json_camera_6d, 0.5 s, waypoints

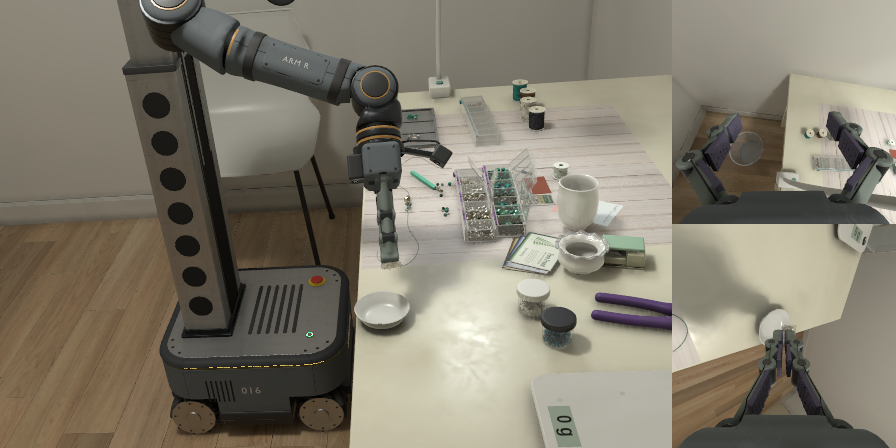R 73 36 1016, 8 98 -20, -4 -20 -98, 2. L 303 -653 1639, 88 44 19, 3 36 -93, 106. Camera 624, -9 -86 -49
{"right": {"position": [0.073, 0.036, 1.016], "rotation": [0.996, -0.082, -0.019, -0.036, -0.199, -0.979], "gripper": 0.002}, "left": {"position": [0.303, -0.653, 1.639], "rotation": [0.480, -0.824, -0.302, 0.028, 0.358, -0.933], "gripper": 0.106}}

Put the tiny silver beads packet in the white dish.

{"right": {"position": [0.060, 0.069, 1.008], "rotation": [0.990, -0.061, -0.128, -0.139, -0.234, -0.962], "gripper": 0.000}, "left": {"position": [0.303, -0.653, 1.639], "rotation": [0.479, -0.824, -0.302, 0.028, 0.358, -0.933], "gripper": 0.106}}
